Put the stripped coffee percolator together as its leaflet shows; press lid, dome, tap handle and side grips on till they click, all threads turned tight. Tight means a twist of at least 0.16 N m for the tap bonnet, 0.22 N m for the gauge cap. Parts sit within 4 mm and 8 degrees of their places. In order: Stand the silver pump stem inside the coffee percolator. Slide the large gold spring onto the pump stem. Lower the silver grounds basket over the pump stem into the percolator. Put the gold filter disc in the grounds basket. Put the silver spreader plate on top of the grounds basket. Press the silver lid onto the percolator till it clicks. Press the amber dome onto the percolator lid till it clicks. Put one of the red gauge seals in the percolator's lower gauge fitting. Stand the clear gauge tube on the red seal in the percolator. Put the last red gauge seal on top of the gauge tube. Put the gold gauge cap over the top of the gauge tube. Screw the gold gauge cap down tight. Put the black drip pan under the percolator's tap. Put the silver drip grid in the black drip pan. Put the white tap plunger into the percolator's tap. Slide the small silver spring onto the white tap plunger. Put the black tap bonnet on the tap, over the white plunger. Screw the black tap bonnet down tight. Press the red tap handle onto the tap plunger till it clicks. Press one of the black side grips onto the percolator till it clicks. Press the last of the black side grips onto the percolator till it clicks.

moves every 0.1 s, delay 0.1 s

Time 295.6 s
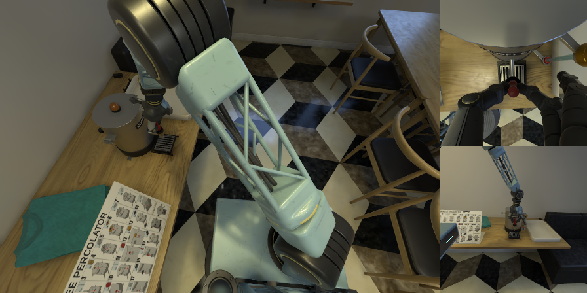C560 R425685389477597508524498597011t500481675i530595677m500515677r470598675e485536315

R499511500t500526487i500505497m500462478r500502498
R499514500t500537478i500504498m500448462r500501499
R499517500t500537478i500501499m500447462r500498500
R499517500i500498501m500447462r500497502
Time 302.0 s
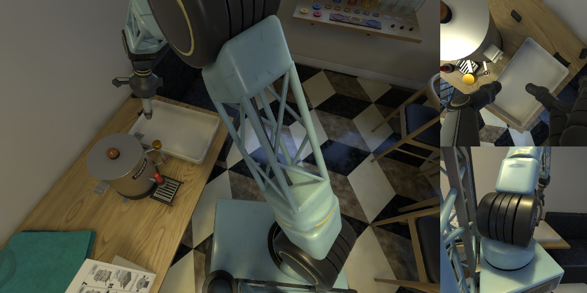C560 R424654388478598496473498596049t500463675i530624657m500535678r470624657e499525310

R499500499 B569504570
B570505569
B568504568
B564504564
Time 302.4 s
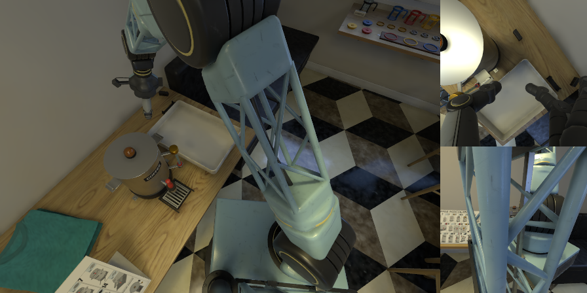C560 R424654387478598496473498596049t500463675i530624657m500535678r470624657e499525309

B558503557
B550503550
R501500500 B540502539
R501499500 B528501528
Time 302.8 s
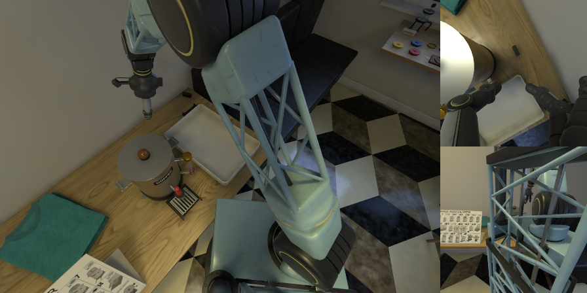C560 R424654387478598496473498596049t500463675i530624657m500535678r470624657e499525310

B516501514
R503499501
hold
hold
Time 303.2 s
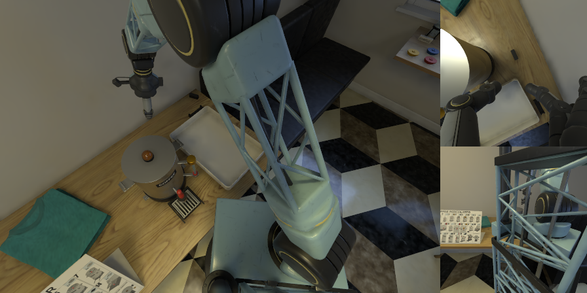C560 R425654388478598496473498596049t500463675i530624657m500535678r470624657e498525312

hold
hold
hold
hold
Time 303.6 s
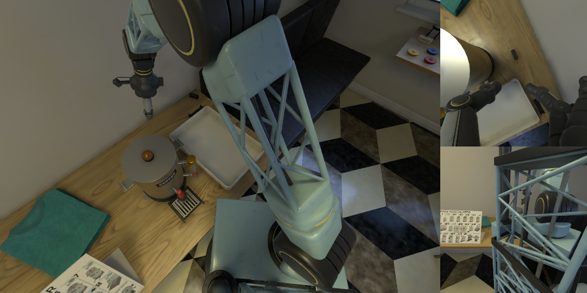C560 R425654388478598496473498596049t500463675i530624657m500535678r470624657e498525312

hold
R496510499500494500500t500497500m500502500
R491521499500486500500t500494500m500506500
R486532499500476499500t500491500m500509500
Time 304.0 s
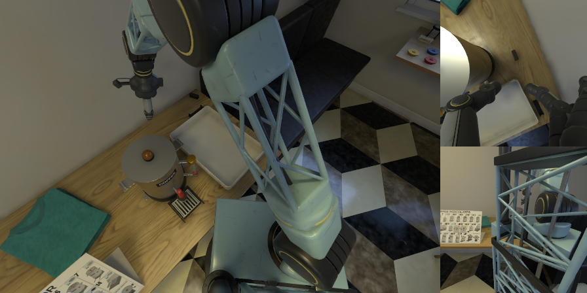C560 R423657388478598495468498595050t500462675i530624657m500536678r470624657e498526313

R484535500501469499500t500490500m500510500
R484536498501465499500
R484535498501463500500
R485533498501462500500
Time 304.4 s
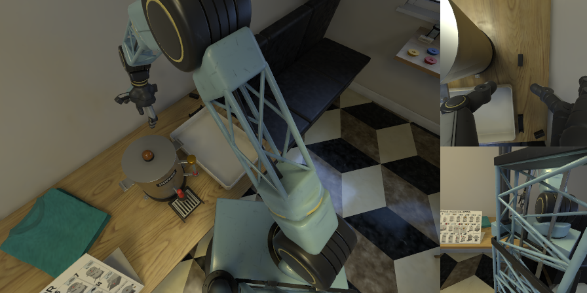C560 R418669387483598489435498576068t500453675i530624657m500545678r470624657e492536323

R486532498502461500500
R486531498502461500500e484530518
R485531498501461500500e483531516
R485531498501461500500e484531515
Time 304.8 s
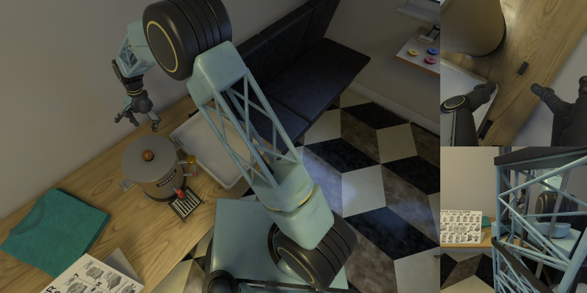C560 R411684386493598483403497524071t500451675i530624657m500546678r470624657e487548333

R486532498502461501500e485530513
R485533497502462501500
R484534497502463501500
R483537497501464501500
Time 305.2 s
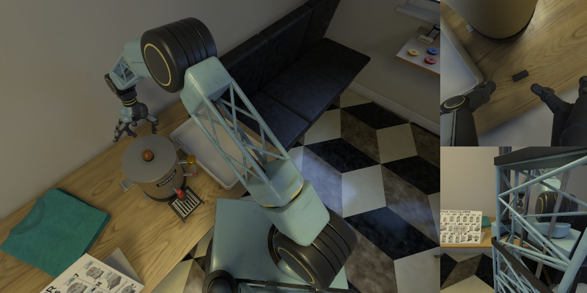C560 R405697385502599484405497470072t500451675i530624657m500546678r470624657e480561338

R484538497501467502500
R488535498501476501500
R493529499501486501500
R497517499501494501500
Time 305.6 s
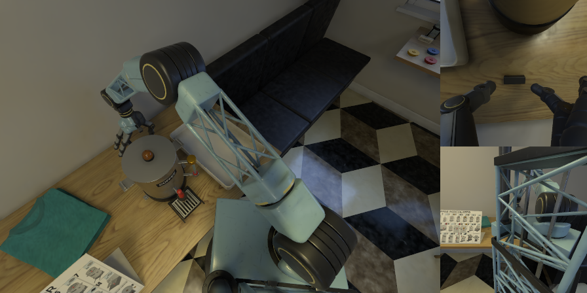C560 R400711384507599487424497436072t500451675i530624657m500546678r470624657e474575342

R500506500
hold
R501499500500500500500
hold
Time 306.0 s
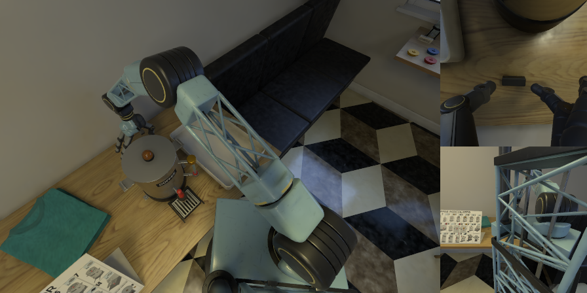C560 R399715384507599488427497431072t500451675i530624657m500546678r470624657e473578343

R500500500
R500501499
R499511499
R499521498t500502500m500498500
R500526498t500500501m500499500
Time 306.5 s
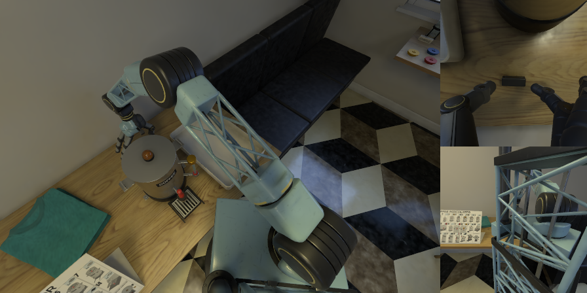C560 R399716384507599488427497431072t500451675i530624657m500546678r470624657e472579343

R500522499t500505500i500498502m500492499r500499502
R501513500t500501500i500501500m500499500r500501500
Rt500502500m500498500
Rt500509499i500497503m500488498r500496503
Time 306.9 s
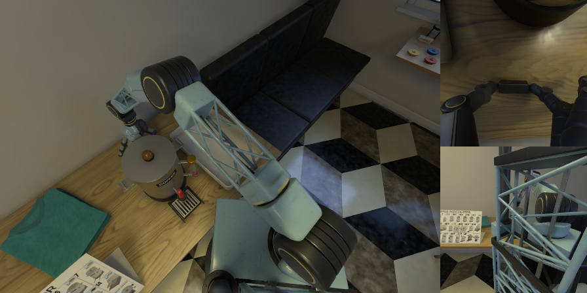C560 R399725384507599487427497431066t500453676i530624657m500542677r470625657e470585344

Rt500513499i500493506m500482497r500493506
Rt500519497i500493506m500475494r500490508
Rt500521496i500492506m500475493r500493506
Ri500492506r500495504
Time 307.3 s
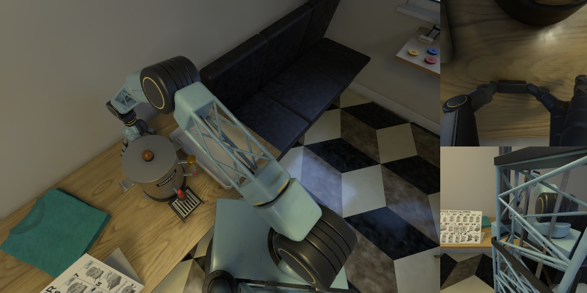C560 R399725384508599488427497432055t500457675i530621661m500535677r470617663e470585344

Rt500522496i500492506m500473493r500497502
Ri500492505r500497502
Ri500492505
Ri500492505m500472492
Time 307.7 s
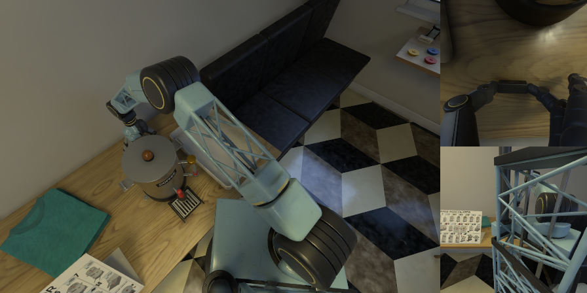C560 R399725384508599488427498431054t500459675i530610668m500536677r470608670e470585344

Ri500492505r500501499
R500499499
R499487498
R498472496499501501500
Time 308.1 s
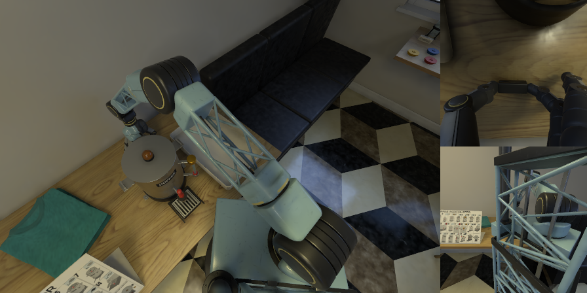C560 R399725384508599488427497431053t500459676i530601674m500536677r470604673e470585343

R491456487500507501500
R484451475500513500500
R478450466500517500500e495464472
R478452465500519499500e494466470
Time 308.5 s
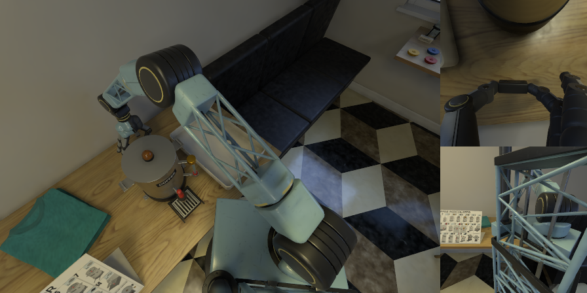C560 R396713380506599488423496436053t500459676i530600675m500536677r470603673e472574339

R479453466500522499500e496468471
R478454467499523500500e497471472
R478456466499524500500e498472471
R479456467500524500500
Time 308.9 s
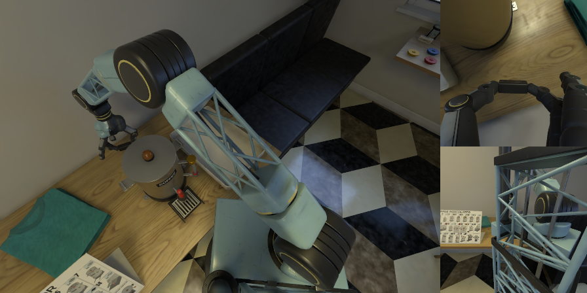C560 R386691365502599486407497464053t500459676i530600675m500536677r470603673e470560327

R482457466500526500500
R488459465500527500500
R497463462499528500500
R507467460499529500500
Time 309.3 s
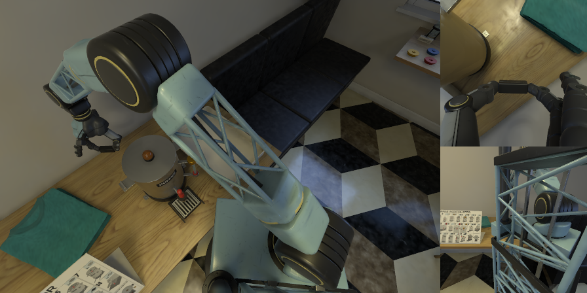C560 R379674351496599487400496500053t500459676i530600675m500536677r470603673e471548314

R519474459500528500500
R530480460500527499500
R539486459500525499500
R545491461500523499500
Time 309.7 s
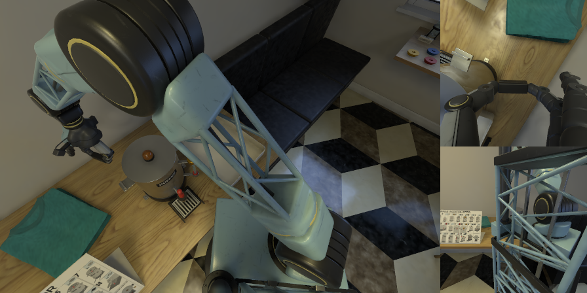C560 R385663334491599489408496539053t500459676i530600675m500536677r470603673e479532300

R548494460499520500500
R548496463499517500500e532472468
R538502471500512499500e522481476
R524508480500507499500e511491486
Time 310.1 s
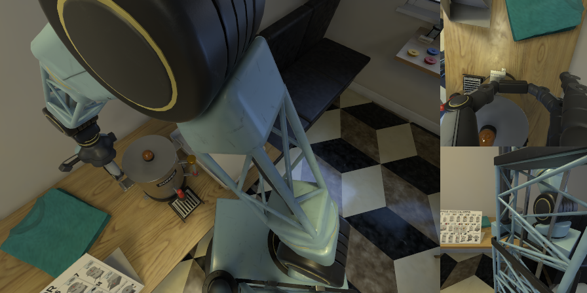C560 R404660318487599492424496565053t500459676i530600675m500536677r470603673e493518286

R510508491
R504503498499501499500
R501499500
hold
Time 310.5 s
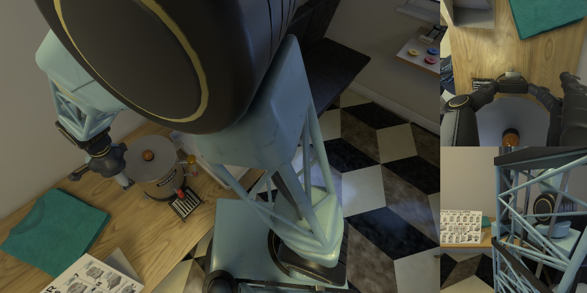C560 R410662313487599493428496570053t500459676i530600675m500536677r470603673e496515282

hold
hold
R498506499
R495512497500501500500
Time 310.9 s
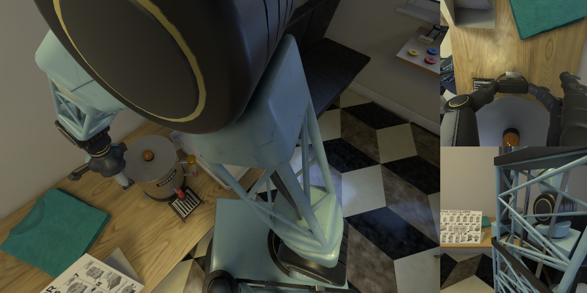C560 R410662313488599492428497570053t500459676i530600675m500536677r470603673e496516283

R493515497
R495512497500501499500
R498509498
R499508499
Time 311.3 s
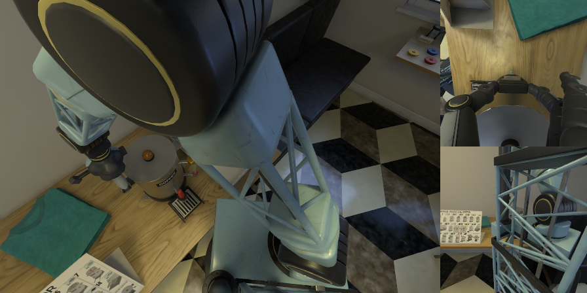C560 R408667312488599492429497571053t500459676i530600675m500536677r470603673e491518283

R500508499
R501507500
hold
R500505500
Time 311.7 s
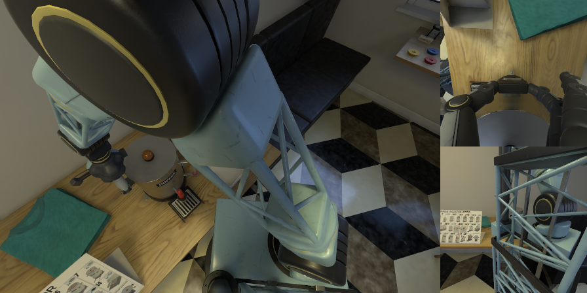C560 R408670312489599492429498571053t500460676i530600675m500536677r470603673e490519284

hold
hold
R502496500
R503487501
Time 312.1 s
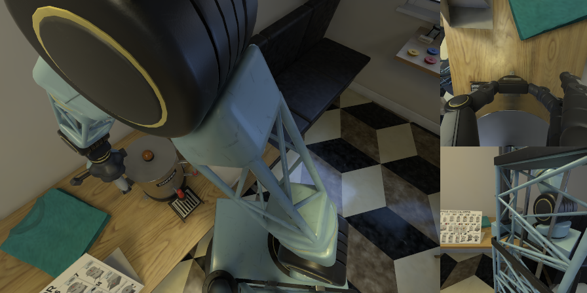C560 R407670312489599492429498571053t500460675i530600675m500536677r470603673e489519284

R506481503
R508480504
R506487503
hold
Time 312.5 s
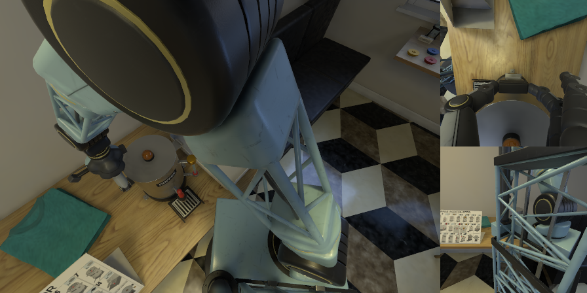C560 R410664313489599492429497571053t500460676i530600675m500536677r470603673e494516283

R500499500
hold
hold
hold
hold
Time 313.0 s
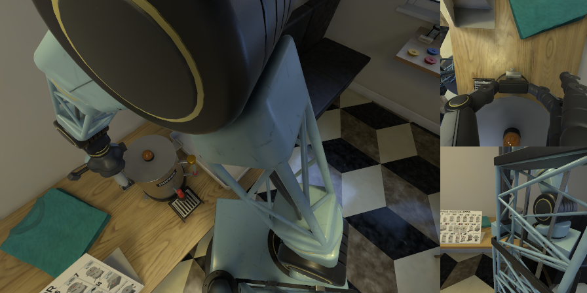C560 R410662313489599492429498571053t500460676i530600675m500536677r470603673e495516283

R501499501
hold
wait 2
R497506498
R495512496500500501500
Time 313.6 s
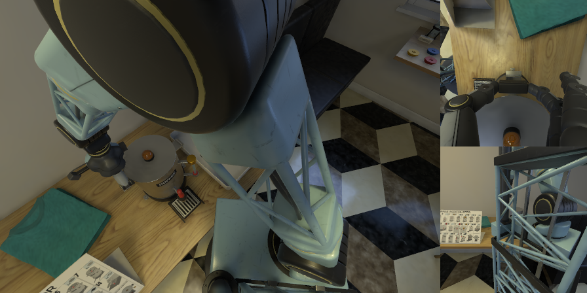C560 R410662314489599492429498571053t500460676i530600675m500536677r470603673e496516283

R494515495
R495513497
R497510498
R499508499
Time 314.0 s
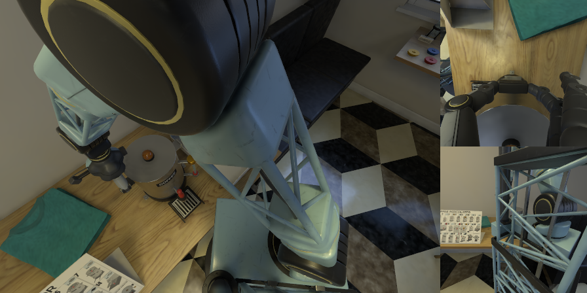C560 R408667312488599492429497571053t500460676i530600675m500536677r470603673e492518284

R501508500
R501507500
hold
hold
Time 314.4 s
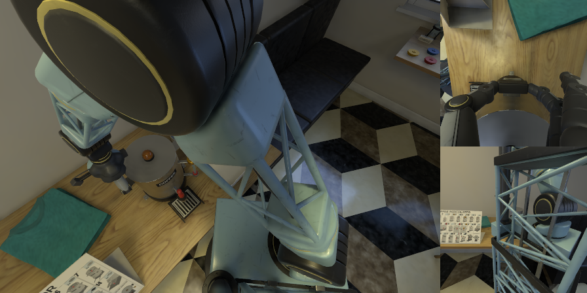C560 R407670312487599492429497571053t500460676i530600675m500536677r470603673e490519285

hold
R502497501
R503488502
R506481503
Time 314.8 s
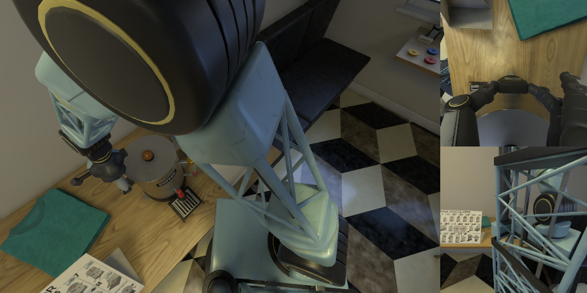C560 R408669312488599492429497571053t500460676i530600675m500536677r470603673e491519284

R508478504
R506486504
R502495502
hold
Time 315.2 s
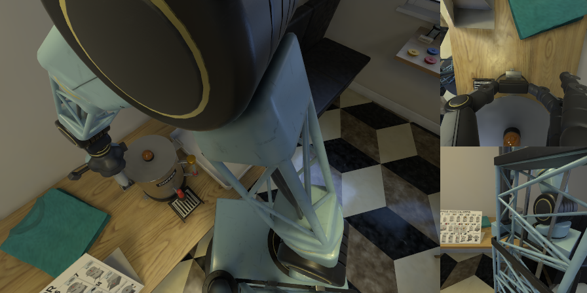C560 R410662313488599492429497571053t500460676i530600675m500536677r470603673e496515283

hold
R498506498
R495512496
R494515495
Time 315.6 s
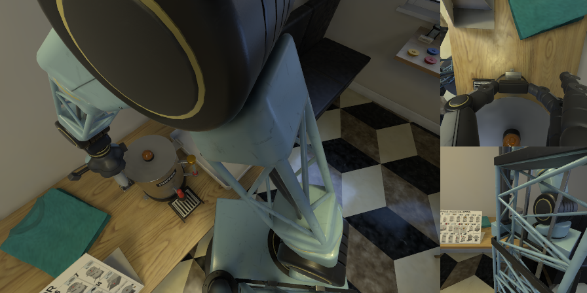C560 R410664313488599492429497571053t500460676i530600675m500536677r470603673e495516283

R495513496
R498510498500500500500
R499508499
R500507500
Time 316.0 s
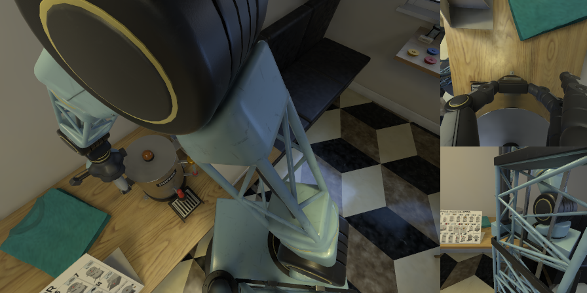C560 R408669312488599492429497571053t500460676i530600675m500536677r470603673e491518284

R501507500
R501506500
hold
hold
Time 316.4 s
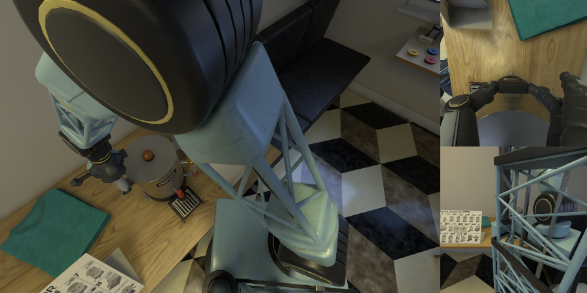C560 R407670312488599492429497571053t500460676i530600675m500536677r470603673e490519285

R502497501
R503488502
R506481504
R508478505
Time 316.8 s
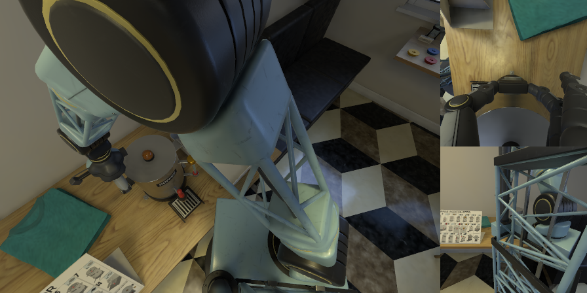C560 R409667312488599492429497571053t500460676i530600675m500536677r470603673e492518284

R506486504e508494495
R502495502
hold
hold
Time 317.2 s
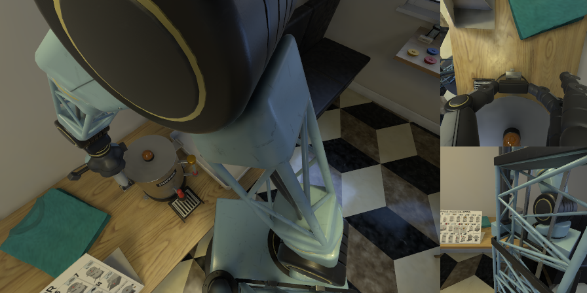C560 R410662313488599492429497571053t500460676i530600675m500536677r470603673e496516283

hold
hold
R498506498
R496512497
